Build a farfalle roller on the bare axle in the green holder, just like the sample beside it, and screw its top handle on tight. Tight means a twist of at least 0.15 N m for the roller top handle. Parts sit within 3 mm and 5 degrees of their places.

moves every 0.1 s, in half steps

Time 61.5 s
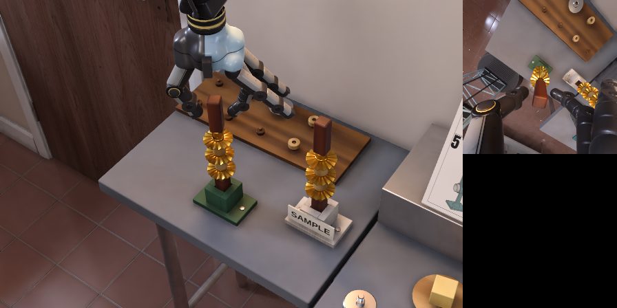C546 R479706477500600500600500506042t500466676i530618663m500531678r470624657e443527484

R500500500502406499500
R499498498500406500500
R498498501500406500500
R498500501500406500500
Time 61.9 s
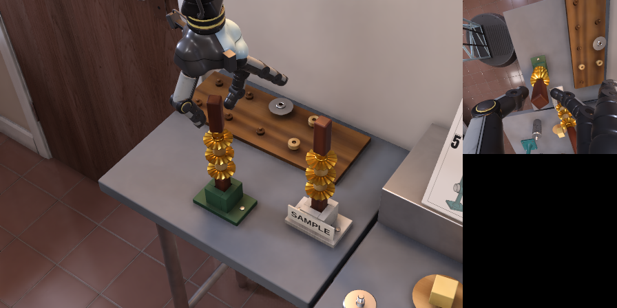C546 R479706477500600500574500567042t500466676i530619662m500531678r470624657e446526476

R499500498500406500500
R501500497501406502500
R500500500501406502500e511498475
R500500500502406499500
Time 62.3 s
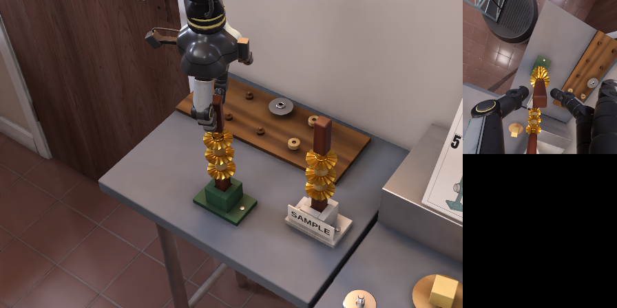C546 R479706477499600500516501599042t500466676i530619662m500531678r470624657e448525470

R498500501502406499500
R499498498500406500500
R500500500500406500500
R501500502500406500500
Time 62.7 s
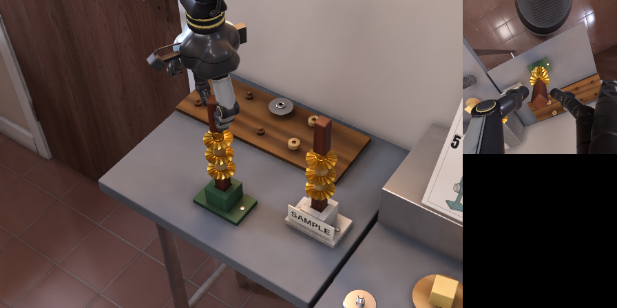C546 R478706477500600499451500587042t500466676i530619662m500531678r470624657e450525465

R500500500502406499500t500501500m500499500
R499498498502406499500t500504500m500496500e508500474
R499500498500410500500
R500500500500440500500t500504500m500496500
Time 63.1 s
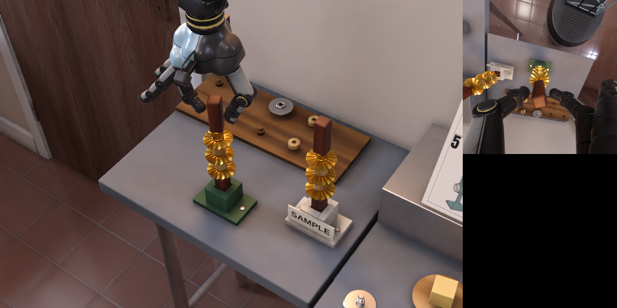C546 R478706477500600499408500538037t500469676i530619662m500528678r470624657e452525460

R501500502500476500500t500504500m500496500
Rt500504500m500496500
Rt500504500m500496500
Rt500504500m500496500
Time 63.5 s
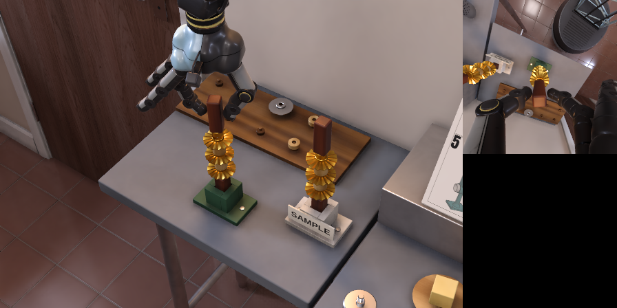C546 R479706477500600499404500528028t500473676i530619662m500524678r470624657e452525459

Rt500504500m500496500
Rt500504500m500496500
Rt500504500m500496500
R500500500500516500500t500501500m500498500
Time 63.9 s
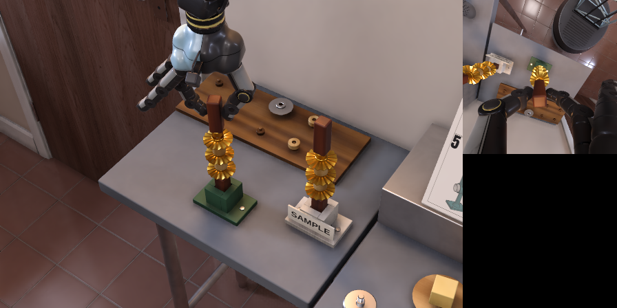C546 R479706477500600499404500528022t500476676i530619662m500521678r470624657e452525459

R498500501500552500500t500504498i500504497m500492497r500498502
R498500501500582500500t500508497i500499500m500486495r500494505
R498500501500594500500t500510497i500495504m500484494r500492506
R500500500500596500500t500511496i500492506r500492506
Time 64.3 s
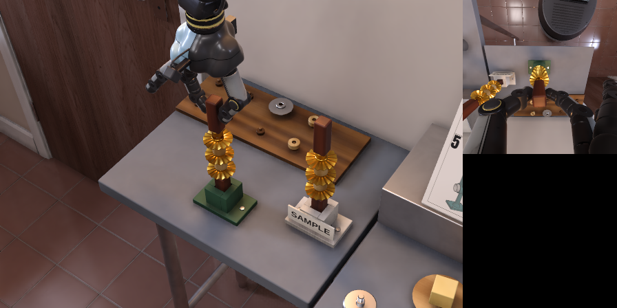C546 R478706477500600500428500569019t500476675i530618663m500519678r470619662e451525462

R500500500498596501500i500492506r500492506
R501500502498594501500i500492505r500492505
R500500500500594500500t500510497i500492505r500492505
R500500500500594500500i500492505r500492505
